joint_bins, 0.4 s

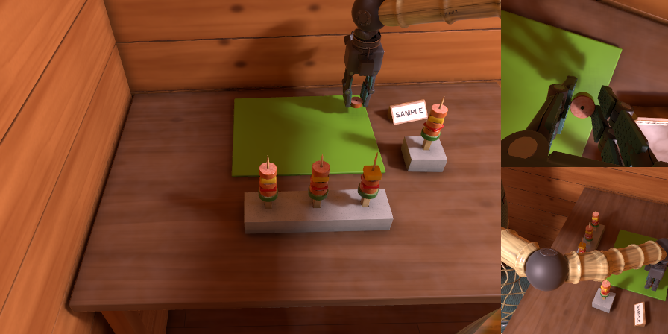R joints 107 44 54 81 107 68 -128, 863 -365 61, 1 0 -100, -37 -93 0, 33. Torso joints 657. Base. Camera 128 193 725, 66 -23 -72, -36 -93 -4

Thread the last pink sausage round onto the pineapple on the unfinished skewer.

152 141 125 173 122 135 158 73 128 128 128 128
